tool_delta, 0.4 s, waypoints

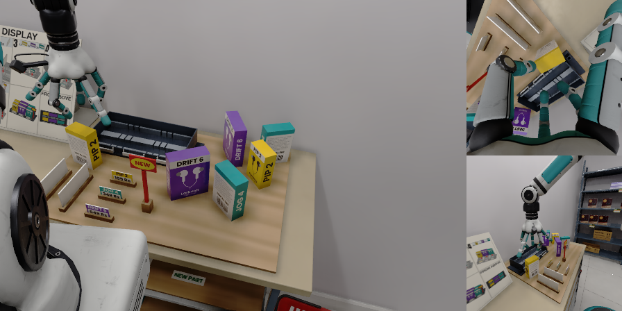R -333 446 700, 1 100 -1, 38 1 92, 52, tips 0 -36 146, 111 -36 131, 19 27 146, -20 27 146, -111 -36 131. Base. Camera 637, 6 63 78, 100 -9 0

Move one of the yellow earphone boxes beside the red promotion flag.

R518502524500501508502t500501501i503499498m501501501r499501500l497499498 B500500500
